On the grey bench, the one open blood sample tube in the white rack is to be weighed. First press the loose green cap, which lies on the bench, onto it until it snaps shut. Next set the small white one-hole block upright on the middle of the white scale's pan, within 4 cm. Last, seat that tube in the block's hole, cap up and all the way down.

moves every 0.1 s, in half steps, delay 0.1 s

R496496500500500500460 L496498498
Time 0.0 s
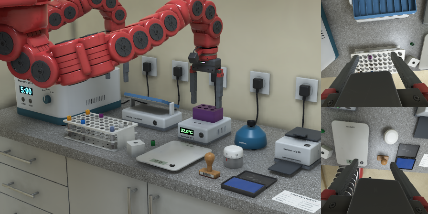C516 R533612649500600500578500438080e498545613 L458612738500600500578500438080e417543710

R493496511500498498460 L488498505500498500500
R491498527502496496460 L479498514500496500500
R483498556505490493460 L463498530500492500500
R478498586507486489471e483524554 L446498545500488500500
R469498612511484487500 L433498557500484500500
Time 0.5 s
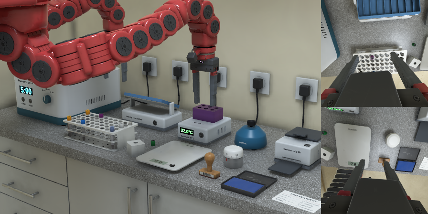C516 R532612656503600502581499441033e496546618 L454612742500600500580500441080e414544713

R462500628511482485500 L430500561500482500500
R452504629513484487500 L439500552500484498500
R444510628513486487500 L454498539
R433516621513492491500e453538573 L468498523500494500500e483500516
R422526612513496493500e448542567 Le497494506
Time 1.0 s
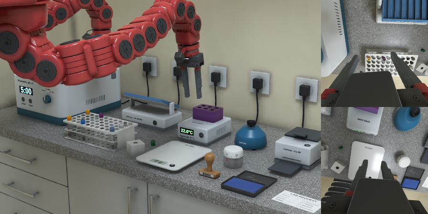C516 R523614682511599510586496450033e489550632 L443612753501600500586499448080e406546720

R411538599512500497500
R403548582508504499500 L496496498
R409546561506504499500e440562546 Le510490499
R429538535502504502500e440582542
R451528515502506502500e441588538
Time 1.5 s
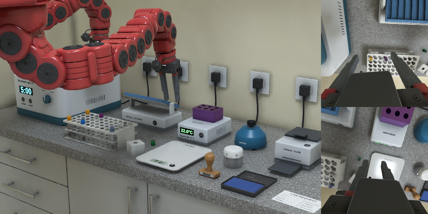C516 R506623698512598515586497449033e477561642 L443612753500600500586500449080e406545720

R462526504500506502500e445576537
R468526497498506502500e449560533
R468524497498506502500e453548533
R468524497498506502500e457540530
R460540500498506504500e449550533
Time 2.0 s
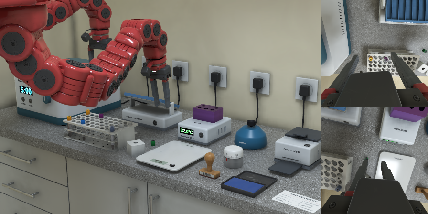C516 R499627699511598515584499446033e468572647 L443612753500600500586500449080e406545720

R450566501496508504500e429568539
R448596499e424588544
R462612498496504502500e433600537
R477606494
R491582493498502498500
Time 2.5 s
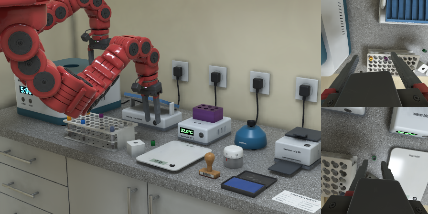C516 R491644700508599513582501442033e454586654 L443612753500600500586500449080e406545720

R497552494
hold
hold
hold
hold
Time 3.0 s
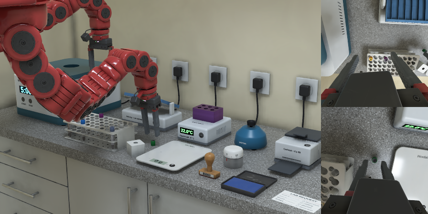C516 R491653699509599513581500442033e451594655 L443612753500600500586500449080e406545720

R500498498
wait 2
L495498494
R498494496 L495496492
hold
L495496494
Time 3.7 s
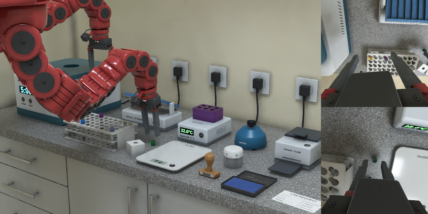C516 R491653699509599513581500442033e451594655 L442612753500600500586500449080e406545720

hold
hold
R500516498
R500532498
R502544498
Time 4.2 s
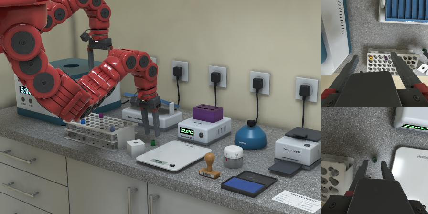C516 R491654699509599512581500442033e451594655 L442612753500600500586500449080e405546720

R502544500
R500530500
R498516498
hold
R496500498500500500468
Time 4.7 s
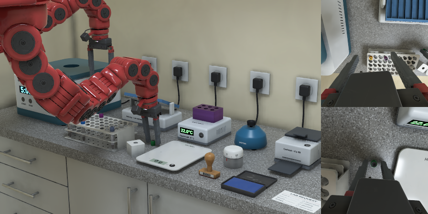C516 R491661699509599512581500442033e452599654 L442612753500600500586500449080e405546720

hold
hold
hold
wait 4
R500494498 L498494496
R500482498e508484497 L498484496e502484500
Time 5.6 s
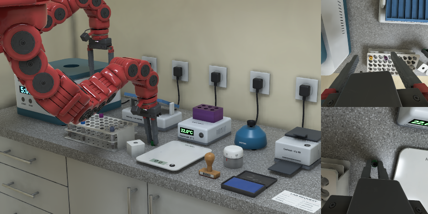C516 R491661699509599512581500442015e451599654 L442612753500600500586500449080e405546720

R500466498e508470499 L498466496e502466500
R498446498e506454499 L498448496e504446500
R498446496e506452499 L496444496e504442500
R498450496e506454499 L498450496e504446500
R500452496e508456499 L498454496e504448502
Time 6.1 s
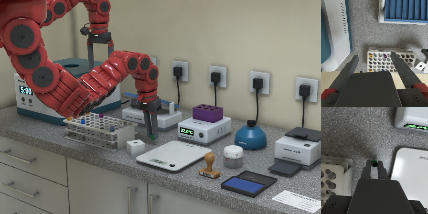C516 R491654699509599513581500442015e451593654 L442605753500600500586500449080e405540720

R500450498e508454499 L498452498e504446502
R500452498e508454499 L498452498e504448502
R498450498e508452499 L498450496e504446502
R500448498e508452499 L498450496e502446502
R498446498e506450499 L496448496e502442502
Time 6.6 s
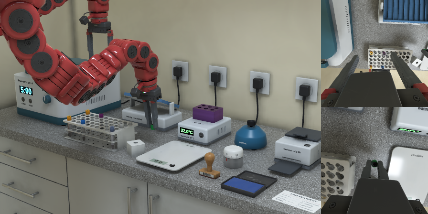C516 R491645699509599512581500442015e451583654 L442596753500600500586500449080e405531720

R498450498e508452499 L496450498e504444502
R498460498e506458497 L498460498e504456502
Re508472497 Le506472501
hold
L498496496
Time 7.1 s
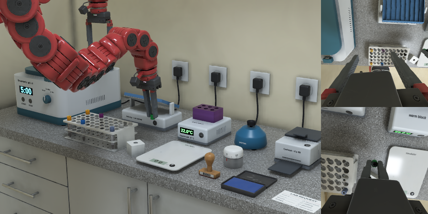C516 R491636699509599512581500442015e452574654 L442587753500600500586500449080e405522720

hold
hold
R486488501506496497500
R473484507510494495500
R447488517519488490500
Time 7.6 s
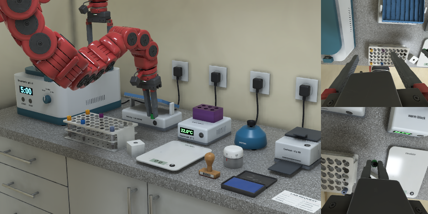C516 R491636699509599513581500442015e451574654 L442587753500600500586500449080e405522720

R428496523527486483500e377540500 Le504492502
R412504525530482481500e358556490 Le502492500
R414506522532484477500e363562479
R427506517526486481500e391544474
R447504511519490486500e423528477
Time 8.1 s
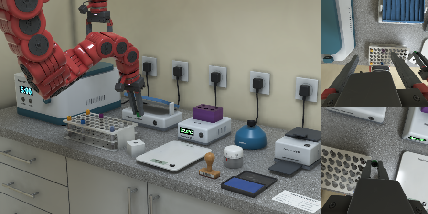C516 R477635704516593532587502451015e427581653 L442587753500600499586500449080e405522720

R471500507511492491500
R486500501506496495500
hold
hold
R498496498
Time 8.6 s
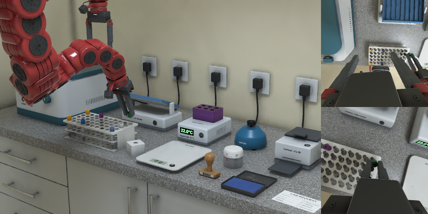C516 R471636706520589541589500455015e417585650 L442587753500600500586500449080e405522720

hold
R498502498
R498514500
R498522502
R500524500
R500518500
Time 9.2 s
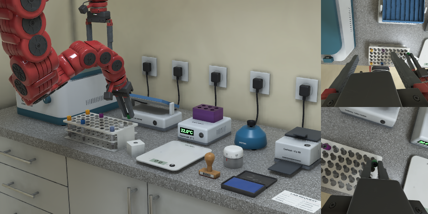C516 R470639706520589540590500455015e417587649 L442587753500600500586500449080e405522720

R500512498
hold
hold
R500498498
R502498502
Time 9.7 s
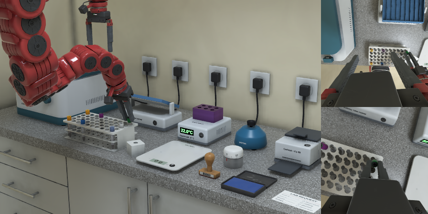C516 R470641707520589541589500455015e417588649 L442587753500600500586500449080e405522720

R502498504496500500500
R500498504490500505500
R500498502483500508500
R500500500479500510500
R500500498477500512500
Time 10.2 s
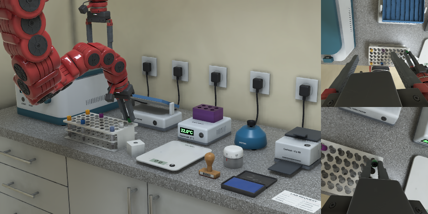C516 R471641708517593534589499455015e421586652 L442587753500600500586500449080e405522720

R502500498475500512500
R500500498475500512500
R502502498477500512500
R500502496481500510500
R497504494487500509500
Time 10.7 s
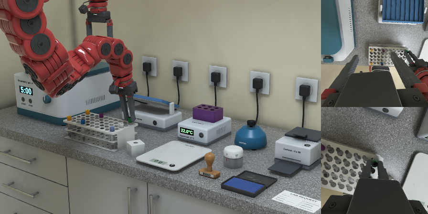C516 R471642708510598517589499455015e433581657 L442587753500600500586500449080e405522720

R500500496492500505500
hold
hold
hold
hold
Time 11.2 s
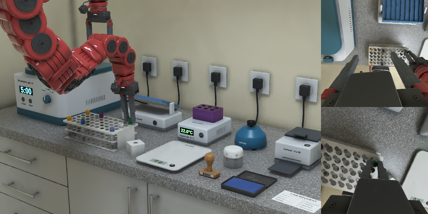C516 R471643708508599514589500455015e436580658 L442587753500600500586500449080e405522720

hold
hold
R498496498
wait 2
R498500498
R498502496
R498504496500500502500
hold
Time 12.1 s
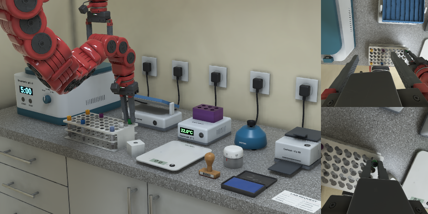C516 R471643708507599514589500455015e436580658 L442587753500600500586500449080e405522720

R500502498
hold
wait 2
R500496498
R502494498
hold
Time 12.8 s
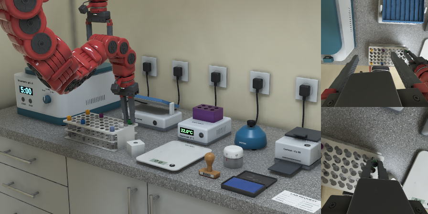C516 R471643708506599514589500455015e437580658 L442587753500600500586500449080e405522720

hold
R498498496
R498502496
hold
R500500498498500500500
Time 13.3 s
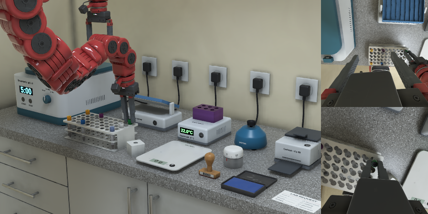C516 R471643707507599514589500455015e436580658 L442587753500600500586500449080e405522720

R500500498
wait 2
R500496498
R500494498
hold
R500494498502500498500
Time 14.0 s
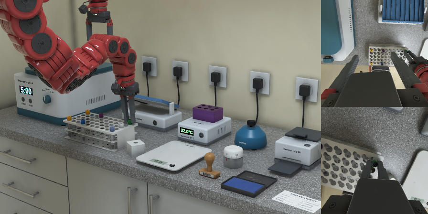C516 R471643707506599513589500455015e437580658 L442587753500600500586500449080e405522720

R500498498
R498502498
R498502498500500500500
hold
hold
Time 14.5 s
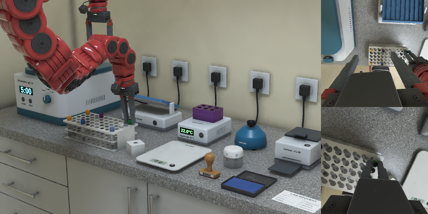C516 R471644707507599513589500455015e437580658 L442587753500600500586500449080e405522720

hold
R500502496
R500506496
R500512498
R498516498
R500522498
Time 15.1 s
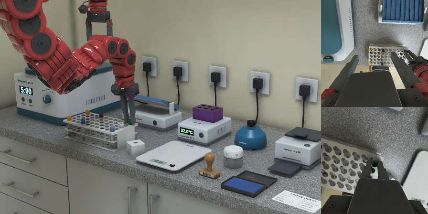C516 R471644708507599514589500455015e437580658 L442587752500600500586500449080e405522720

R500524498
R500524496
R500522496
R500512496
R498504496
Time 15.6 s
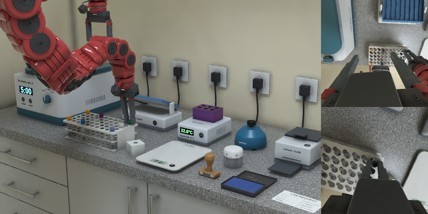C516 R471645708507599515589500455015e437581658 L442587752500600500586500449080e406521720

R498494496
R498486496
R498478496
R498472496
R498478496
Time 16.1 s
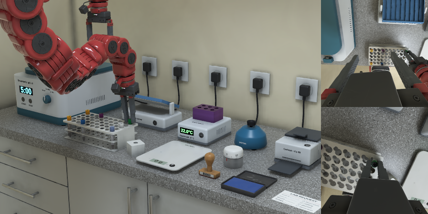C516 R471643708507599514589500455015e437580658 L442587753500600499586500449080e405522720

hold
hold
hold
R500506498502500500500
R500514496504500500500
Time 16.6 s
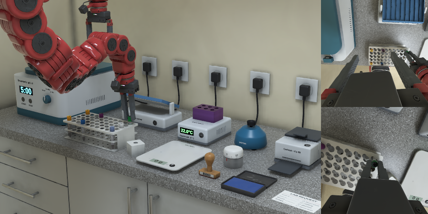C516 R471641708507599514589500455015e436579659 L442587753500600499586500449080e405522720

R500518496
R500514496504500498500
R500508498
R500504498502500500515
hold
